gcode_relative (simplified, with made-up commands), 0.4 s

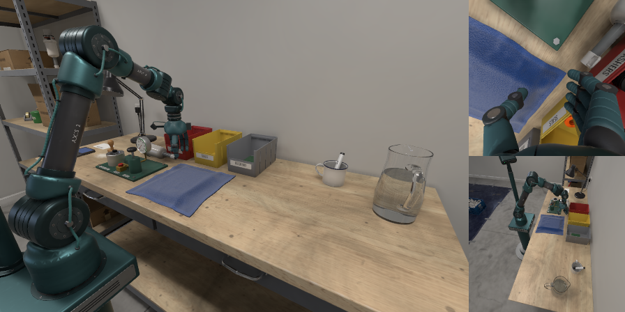R 548 87 88, 0 0 -100, 81 59 0, 67, tips 0 -44 144, 35 41 146, 12 42 147, -12 42 146, -35 41 147. Camera -130 -651 423, 79 50 -35, 53 -85 -2

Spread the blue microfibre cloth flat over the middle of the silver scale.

G91 G1 X-45.3 Y-34.3 Z60.7 A0.0 B0.0 C0.0 S70.2
